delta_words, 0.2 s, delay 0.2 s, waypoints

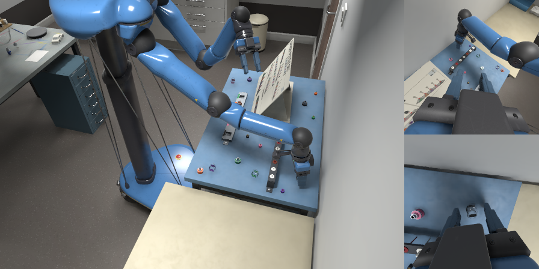R 347 985 729, 16 99 0, -1 0 -100, 56. L 171 679 1034, 17 66 -73, -97 0 -23, 40. Base. Camera 1067, -3 71 71, 100 4 0

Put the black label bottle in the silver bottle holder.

R down 2 tipaway 0 close 40 L right 1 tipaway 1 B500500500
